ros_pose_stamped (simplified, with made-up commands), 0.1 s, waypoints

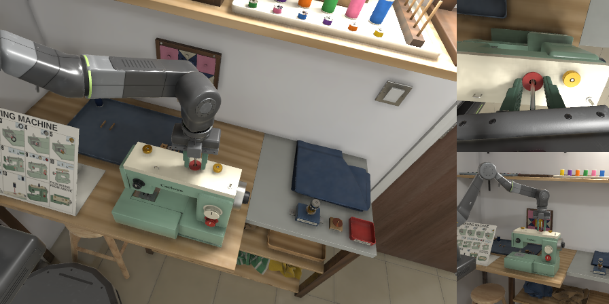R 409 -481 291, 0 0 -100, 17 -99 0, 33. Base. Camera -25 -602 892, 64 6 -77, 23 -96 12
pose: {position: {x: 0.4088, y: -0.4810, z: 0.2913}, orientation: {x: 0.996, y: 0.086, z: -0.001, w: 0.001}}
gripper: {position: 0.0329}
base: {forward: 0.0000, left: 0.0000, turn_left: 0.000}

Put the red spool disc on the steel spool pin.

pose: {position: {x: 0.4092, y: -0.4807, z: 0.2839}, orientation: {x: 0.996, y: 0.086, z: 0.001, w: -0.002}}
gripper: {position: 0.0303}
base: {forward: 0.0000, left: 0.0005, turn_left: 0.000}
